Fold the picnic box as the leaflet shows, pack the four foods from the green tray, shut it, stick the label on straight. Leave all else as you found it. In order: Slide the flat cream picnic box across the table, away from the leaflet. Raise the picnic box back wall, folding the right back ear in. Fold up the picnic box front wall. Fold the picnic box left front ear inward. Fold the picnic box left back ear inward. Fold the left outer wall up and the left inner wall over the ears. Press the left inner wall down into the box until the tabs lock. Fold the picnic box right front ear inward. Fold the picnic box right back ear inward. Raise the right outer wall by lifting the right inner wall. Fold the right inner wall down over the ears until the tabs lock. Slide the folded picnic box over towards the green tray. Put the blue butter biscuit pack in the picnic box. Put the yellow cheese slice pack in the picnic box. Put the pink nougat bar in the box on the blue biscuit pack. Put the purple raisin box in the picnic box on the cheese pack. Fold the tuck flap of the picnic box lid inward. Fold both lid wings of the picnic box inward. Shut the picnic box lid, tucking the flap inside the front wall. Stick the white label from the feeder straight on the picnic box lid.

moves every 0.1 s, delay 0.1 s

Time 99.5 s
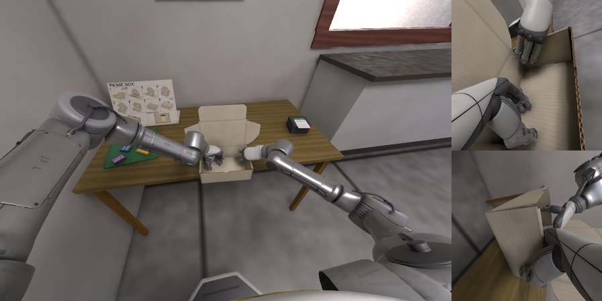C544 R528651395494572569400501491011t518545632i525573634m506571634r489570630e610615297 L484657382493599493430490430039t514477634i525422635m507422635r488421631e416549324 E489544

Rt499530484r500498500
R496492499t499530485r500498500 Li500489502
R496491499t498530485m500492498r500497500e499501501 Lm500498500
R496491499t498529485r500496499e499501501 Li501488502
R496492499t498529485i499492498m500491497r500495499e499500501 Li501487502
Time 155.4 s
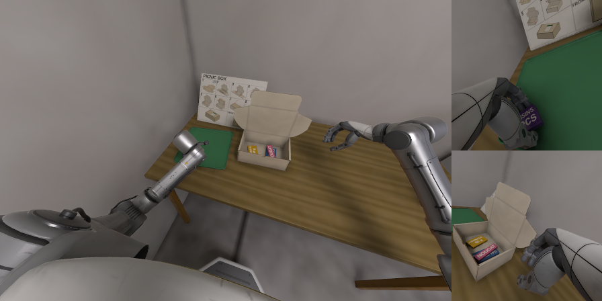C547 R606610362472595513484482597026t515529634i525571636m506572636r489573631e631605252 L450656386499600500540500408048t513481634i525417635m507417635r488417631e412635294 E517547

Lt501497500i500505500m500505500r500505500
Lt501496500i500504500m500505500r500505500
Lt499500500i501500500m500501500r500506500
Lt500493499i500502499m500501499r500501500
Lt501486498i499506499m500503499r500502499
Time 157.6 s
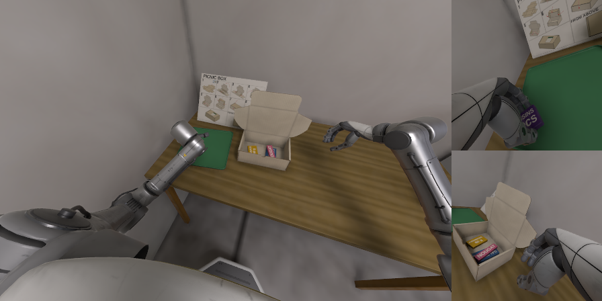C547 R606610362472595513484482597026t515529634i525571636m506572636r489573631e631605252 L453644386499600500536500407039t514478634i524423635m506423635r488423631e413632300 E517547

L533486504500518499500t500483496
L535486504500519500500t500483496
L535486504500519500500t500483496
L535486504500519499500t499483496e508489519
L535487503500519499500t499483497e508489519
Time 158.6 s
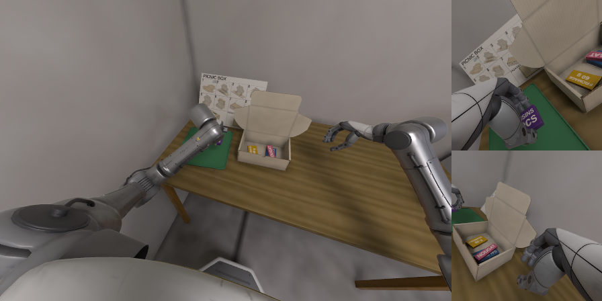C547 R606610361472595513484482597026t515529634i525571636m506572636r489573631e631605252 L490630391499600500469500405039t514478634i525423635m506423635r488423631e422622318 E517547

L532493501500519499500t499482496
L532495500500519499500t499483496
L531496499500519499500t499482496
L530497499500519499500t499482496
L530498498500519499500t499482496
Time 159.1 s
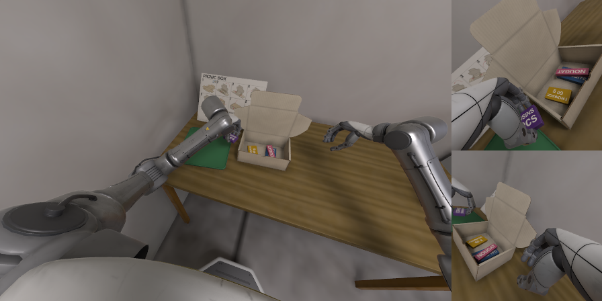C547 R606610361472595513484482597026t515529634i525571636m506572636r489573631e631605252 L508627391499600500437500422039t514478634i525423635m506423636r488423631e429616326 E517547

L530499498500519499500t499482496
L530499498500518499500t499482496
L530499498500518500500t498482496
L530499498500519500500t498482496
L529500499500518499500t498482496
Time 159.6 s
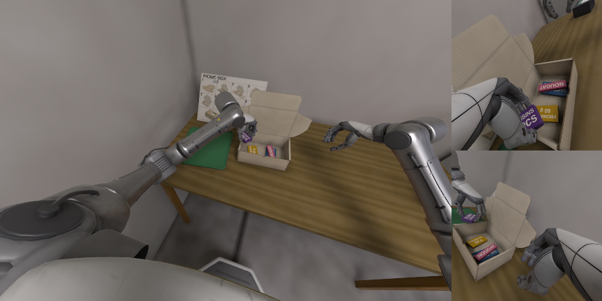C547 R606610361472595513484482597026t515529634i525571636m506572636r489573631e631605252 L525627391499600500414499449039t514478634i525423635m506423636r488423631e437610333 E517547

L524506499500515499500t498482496
L518513500500513499500t498482496
L510523500500509499500t498482496
L503531501501504499500t498482496
L497536502t498482496
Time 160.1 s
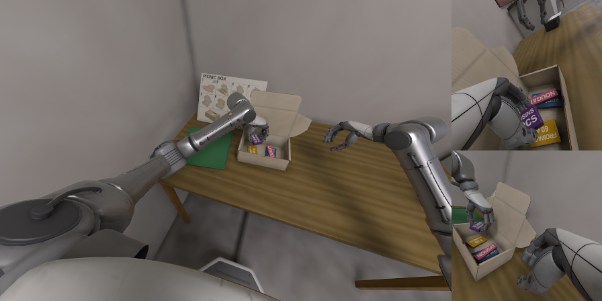C547 R606610361472595513484482597026t515529634i525571636m506572636r489573631e631605251 L538633391499600500403499474039t514478634i525423635m506423636r488423631e446606336 E517547

L496536502t498482496
L496529501500500500500t498482496
L498518500t498487497i499507499m500504499r500501500
L498509499t499496500i500502500m500501500
Lt500501500i500499500m500499500r500499500
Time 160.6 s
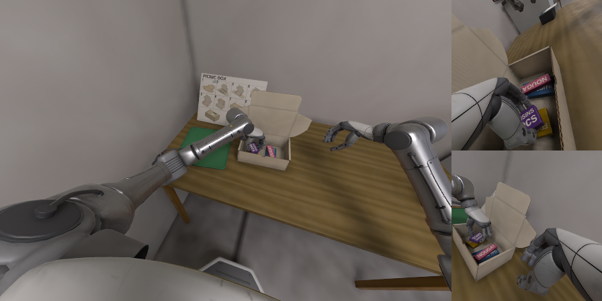C547 R606610361472595513484482597026t515529634i525571636m506572636r489573631e631605251 L537650392500600500403500476039t514478634i525423635m506423636r488423631e446611332 E517547

hold
Li500499500m500499500r500499500
Lt500500499i500499500m500499500r500499500
Lt500502500i500497500m500497500r500497500
Lt499506500i500493500m500493500r500492500
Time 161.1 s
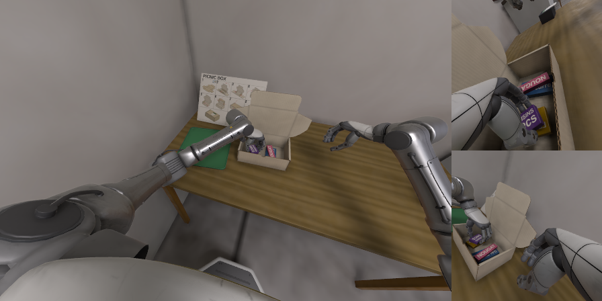C547 R606610361472595513484482597026t515529634i525571636m506572636r489573631e631605251 L537651392500600500403500475043t513481634i525421635m506421636r488421631e446612332 E517547

Lt499507500i500492500m500492500r500491500
Lt499504500
Lt500501500
hold
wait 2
L499492499
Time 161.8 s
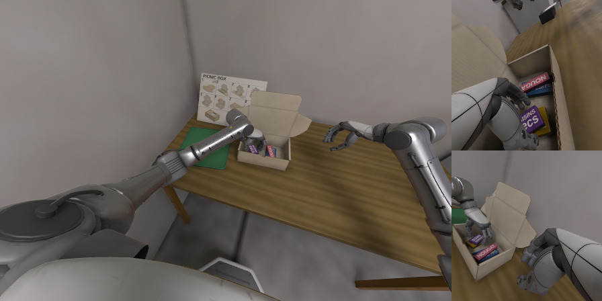C547 R606610361472595513484482597026t515529634i525571636m506572636r489573631e631605251 L537651392500600500403500475058t512487634i525412635m506412636r488411631e446612332 E517547

L498482499
L498468500
L497457500
L491453500499498498500
L482455501497495497500t500497500i499502500m500502499r501502500
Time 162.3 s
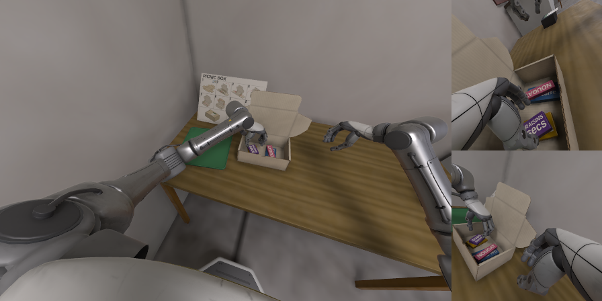C547 R606610361472595513484482597026t515529634i525571636m506572636r489573631e631605251 L536638392500600500403500475058t512487634i525412635m506412636r488411631e445608335 E517547

L470460502495492496500t501494500i499505500m500506499r501505500
L461466503494490495500t501491500i500509500m500509500r500508500
L456471504493488494500t502490500i500510500m500510500r500510500
L458474504493488494500t502490500i500511500m500510500r500511500
L468480502495491496500t501496500i500505500m500505500r500505500
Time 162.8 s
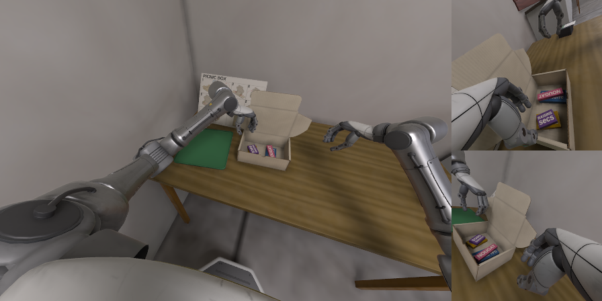C547 R606610361472595513484482597026t515529634i525571636m506572636r489573631e631605251 L521618393509599493409505460040t514478634i525421635m506421635r489420631e432604336 E517547

L480488501497495497500t500498500i500504500m500504500r500504500
L490494501498498499500t500498500
Lt500497499i500503499
Lt500500501i500501500
Lt500501500
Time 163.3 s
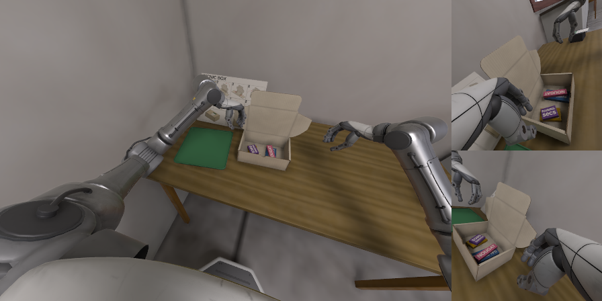C547 R606610361472595513484482597026t515529634i525571636m506572636r489573631e631605252 L511612394514598489413507451026t515471634i525429635m506428635r489427631e425604335 E517547

Lt500494499i500503500m500502500 B500500501
Lt500498500i500499500m500499500 B498498511
Lm500499500 B494496528
B492494543
Lt500501500 B491494546
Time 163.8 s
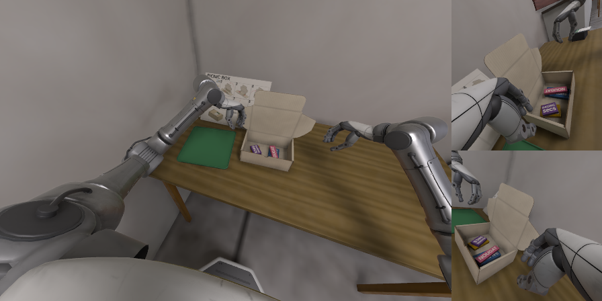C547 R606610361472595513484482597026t515529634i525571636m506572636r489573631e631605253 L511612394514598488413507451024t515469634i525430635m506429635r489428631e423604333 E517547

B493495538
B496497521
hold
hold
hold
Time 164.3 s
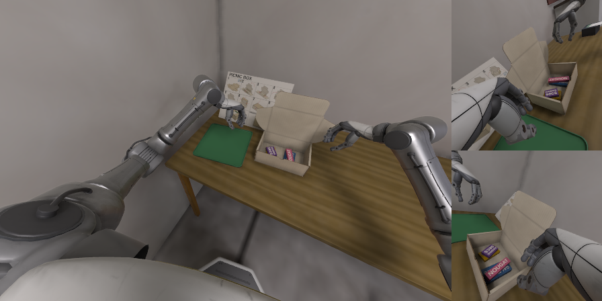C547 R606610362472595512484483597026t515529634i525571636m506572636r489573631e632605252 L511612394514598488413507451026t515470634i525428635m506428635r489428631e426604335 E517547

hold
R496492501500502501500 L506501494500497499500
R494484504501505502500 L516504490499494498500
R490473509501510503500 L530510484498490497500
R486463514501513504500 L542513478497486496500
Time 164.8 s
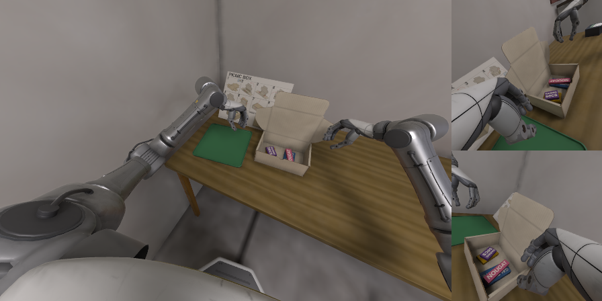C547 R605607363471595514488482598026t515529634i525571636m506572636r489573631e631604253 L515613392516598488415508448026t515470634i525428635m506428635r489428631e427606334 E517547

R483456516502516505500 L549515473497483495500
R482453517502517505500 L551516471497482494500
R481452517502517506500 L551516471498482494500
R482452518502516506500 L551516471498482495500
R484456520502515505500 L550516472497482495500e534512484
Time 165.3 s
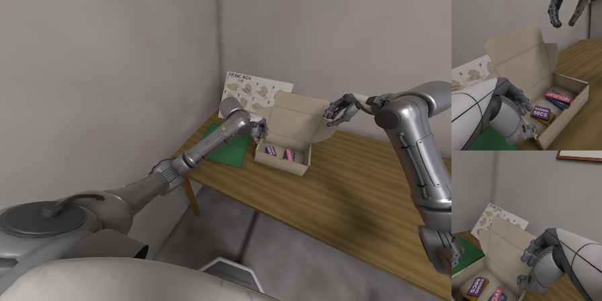C547 R596584372467591526518480596026t515529634i525571636m506572636r489573631e627599268 L541622379528595489436510424026t515470634i525428635m506428635r489428631e445620324 E517547

R489463524501514504500 L547515474497483495500e520499498
R499477533501510503500 L534511481498488496500e511494505
R508492539501505501500 L521507488499493497500e507494505
R512500534 L509503494500496498500e503496503
R509502523 L502500497
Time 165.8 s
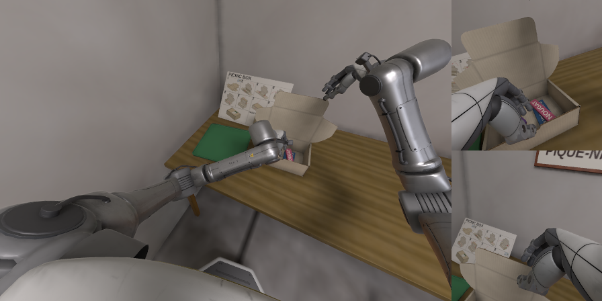C547 R594568389467588534540481590026t515529634i525571636m506572636r489573631e619589285 L563628368538592494459510410026t515470634i525428635m506428635r489428631e457621321 E517547

R504501510
hold
hold
hold
hold
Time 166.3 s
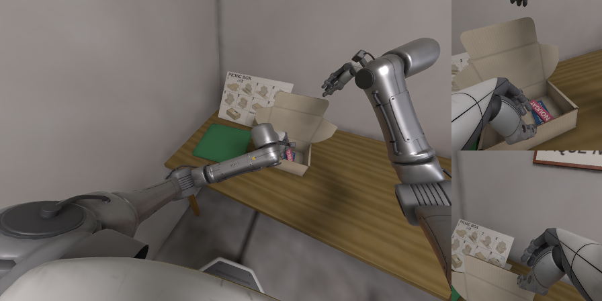C547 R597569395467588534540480590026t515529634i525571636m506572636r489573631e618587288 L564629367538592494460511409026t515470634i525428635m506428635r489428631e457621321 E517547

hold
R498505502499500500500 L499505499
R496512505 L500512499e496500502
R494518508498499501500 L500520499e493499503
R492522509498499501500t500501500i500498500m500498500r500498500 L500525499t500499500i500502500m500501500r500502500e493501500
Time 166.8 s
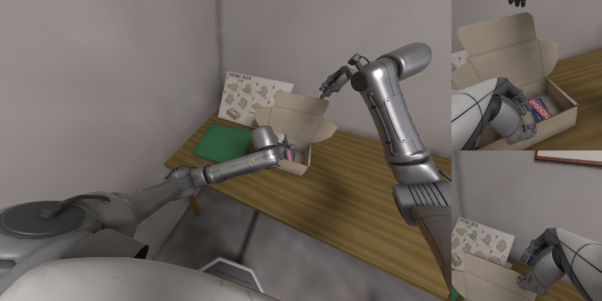C547 R596573397467588533539481590026t515529634i525571636m506572636r489573631e617587288 L564633367538592494460511409026t515470634i525428635m506428635r489428631e456621321 E517547

R491521507499500501500t501504501i500495500m500495500r500495500 L500524498t501495500i500505500m500505500r500505500e496504496
R492518503i500495500m500494500r500495500 L499520498i500505500r500505500e499505495
R494511500500500500500t501504500i500494500m500494500r500495500 L499513499500499500500t501496500i500505500m500505500r500505500
R495506500t501506500i500494500m500494500r500495500 L499506499t501497500i500505500m500505500r500505500
Rt501506500i500494500m500494500r500495500 L499502499t501497500i500505500m500505500r500505500
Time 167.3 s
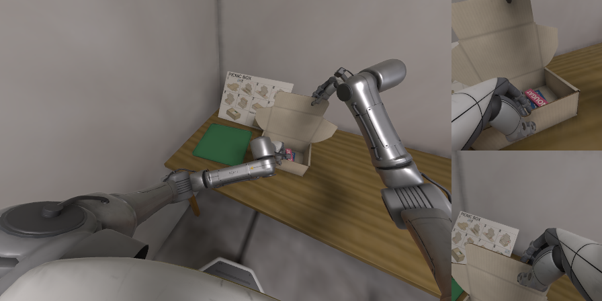C547 R593583399466589531539483590015t516534635i525565636m506564636r489566631e614592288 L565644367538592494461511409015t516465634i525434636m506434635r489434631e453623319 E517547

R498500499t501505500i500494500m500494500r500495500 Lt501497500i500506500m500505500r500505500
R498500496503500498500t501505500i500494500m500494500r500494500 Lt501496500i500506500m500505500r500505500
R496500492507500497500t501505500i500494500r500494500 Li500506500m500505500r500505500
R494503487511500495500i500498499m500497499r500495500 Lt501497501i500505500m500505500r500505500
R492506483515500493500t501514495i498491496m500496497r500494500 Lt501496500i500501499m500504500
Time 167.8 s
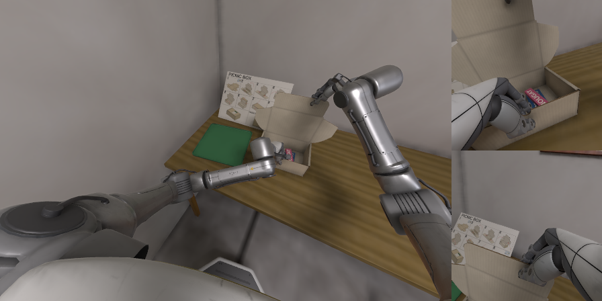C547 R592583398469587537539476589000t517541635i526558637m506557636r489557632e614595286 L565644367538592494461511409002t517460634i525442636m506442636r489442632e453624319 E517547

R491509482517500493500t503527487i496483492m500492495r500495500 Lt501495500i500500499m500500499r500501500
R492512483518500493500t505536481i495477489m499489494r500493497 Lt501487495i498511496m500504497r500503499
R493516486518500492500t504534481r500491496 Lt503474488i496518492m499509495r500505498
R494521488518500492500t504532483i495476488 Lt505464480i494523488m499512494r500507497
R496525491517500493500t504532483i496476489r501492496 Lt505464481i494521490m499510495
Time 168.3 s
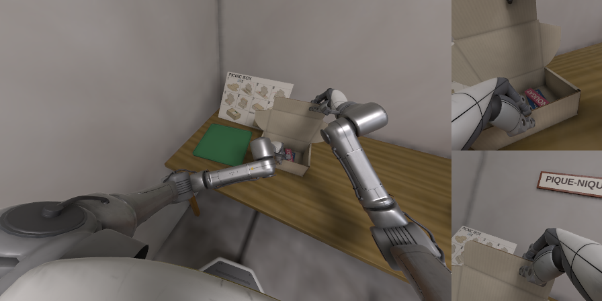C547 R589586391481574565533442575000t518546633i524559636m506557635r488555633e612613272 L565644367538592495461511409000t517459634i526445636m506445634r489445632e454624320 E517547

R497528495517500493500t504531484 Lt504464481
R498531498517500493500t503529484i496475488 Lt504465482i494522489
R499533500516500493500t503528485r500490495 Lt504465482
R499530501515501493500t503530484r500489495 Lt504465482
R499524500514501495500t504532483 Lt504465482r500506497
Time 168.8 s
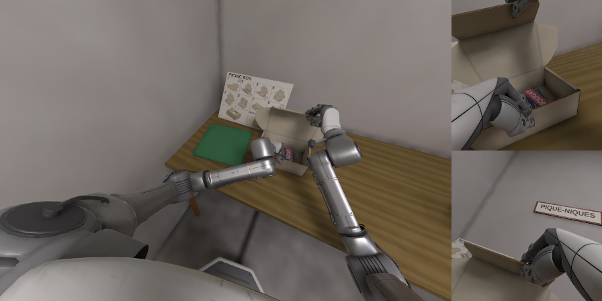C547 R588595388490550586521417551000t518544633i525557636m506560636r488560634e597632258 L565644368538592495460511409000t517458634i525445636m505445635r489445632e454624320 E517547

R499516500508500498500t504534482i496479490r501489495 Lt504465482
R500511501502500500500t504534482 Lt504465482
Rt504534482i496478489r500489495 Lt504465482
Rt504534482 Lt504465482
Rt504534482r500490496 Lt503465482
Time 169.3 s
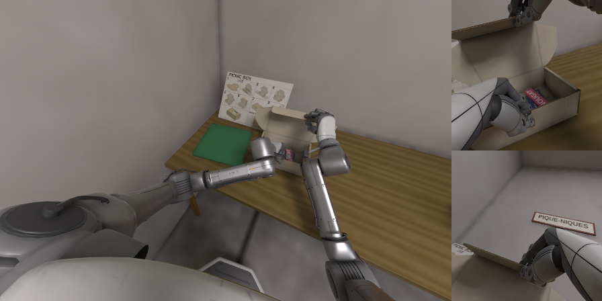C547 R587598388493539592516410540000t517544633i524557636m506560637r488561633e584638254 L565644367538592495460511409000t517458634i525445636m505444635r488445631e454624320 E517547

Rt504534482 Lt503465482
R500507502497500502500t503526488i497483493m500488495r500492497 Lt503465482
R500504502495500503500t501509497i499494498m500496499r500497499 Lt503465482
R500501502493500504500t500499500i501500500m499500500r500500499 Lt503465482
R500495502489500506500i500501500m500501500r500500499 Lt503465482
R501488503486500507500r500500499 Lt503465482m500509496
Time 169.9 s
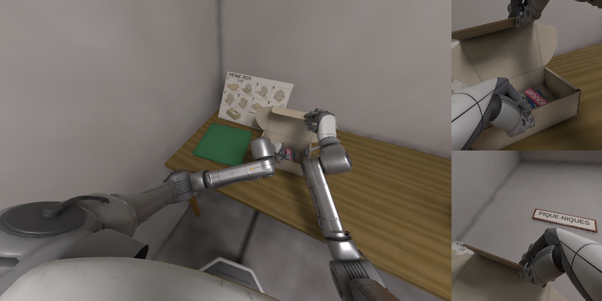C547 R587597388491544589519413545003t517541634i525558636m505562637r488563633e587637255 L565644367538592495460511409000t517458634i525445636m505445635r488445631e454624320 E517547

R501484503484500507500t500500499i499501499m500501499r500501500 Lt503465482
R501483503484500507500t500498499i500503499m500502499r500503500 Lt502473488i496517493m500507497r500505498
R501482503485500506500t499493500i500509499m500506499r500506499 Lt500490497i499506498m500502499r500502499
R501480501486500506500t498490501i501512499m500508500r500507499e530467520 Lt500501500i498500500m500500499r500499500
R503476491488500505500t498491501m501507500r500507499e528470513 Li497498500m500499500
